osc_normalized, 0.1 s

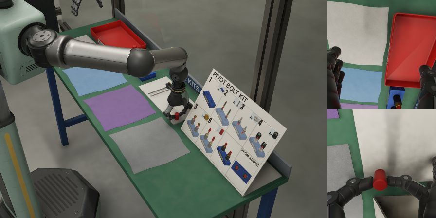R 498 -478 20, 0 0 -100, 98 -19 0, 16, tips 0 -20 129, 23 86 141, 0 14 131, -23 86 141. L 597 301 221, -1 0 -100, 98 -20 -1, 126, tips 0 76 145, 23 -74 147, 0 -74 147, -23 -74 147. Base. Camera -494 -1448 1224, 52 56 -64, 73 -68 0

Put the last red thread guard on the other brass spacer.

[0.000, 0.000, 0.025, 0.000, 0.000, 0.000, 0.98, 0.000, 0.000, 0.000, 0.000, -0.010, 0.006, 0.000, 0.000, 0.000, 0.000, -0.010, 0.005, 0.000, 0.000, 0.000, 0.000, 0.000, 0.000, -1.00, 0.000, 0.000, 0.000, 0.000, 0.000, 0.000, 0.000, 0.000, 0.000, 0.000, 0.000, 0.000, 0.000, 0.000, 0.000]
